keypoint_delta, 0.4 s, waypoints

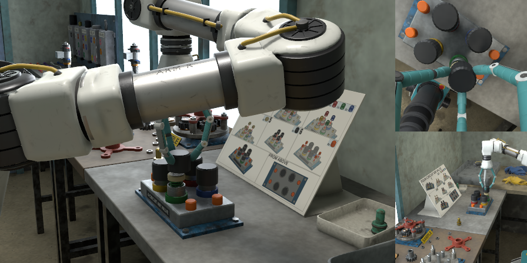R -39 297 953, 1 100 0, 49 0 -87, 39, tips 0 -24 198, 24 14 199, -22 14 199. Camera 433, 0 25 97, 100 0 0

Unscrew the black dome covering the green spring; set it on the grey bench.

R623488456527499494474499506t500512497i478491493m520491493
